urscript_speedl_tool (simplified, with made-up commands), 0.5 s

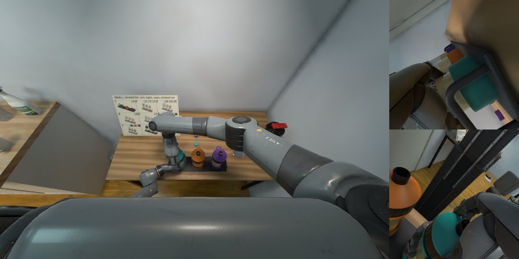R -104 686 257, 0 100 -2, 12 -2 -99, 69, tips 17 2 124, 27 88 125, 6 87 123, -14 43 57. L -88 778 288, 38 13 92, -92 0 38, 24, tips 17 -22 122, 25 -68 123, 6 -59 122, -14 -67 120. Base. Head 0 58. Camera 1650, 0 85 53, 100 0 0

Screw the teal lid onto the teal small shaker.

right: speedl(in_tool([-0.004, -0.005, 0.002, 0.03, 0.00, 2.03]), a=5)
right: rq_move(110)
right: set_thumb([0.000, 0.000, 0.000])
right: set_index([0.000, 0.000, 0.000])
right: set_middle([0.000, 0.000, 0.000])
right: set_ring([0.000, 0.000, 0.000])
left: speedl(in_tool([0.000, 0.000, 0.000, 0.00, 0.00, 0.00]), a=5)
left: rq_move(230)
left: set_thumb([0.000, 0.000, 0.000])
left: set_index([0.000, 0.000, 0.000])
left: set_middle([0.000, 0.000, 0.000])
left: set_ring([0.000, 0.000, 0.000])
set_base([0.000, 0.000, 0.000])
set_head([0.00, 0.00])
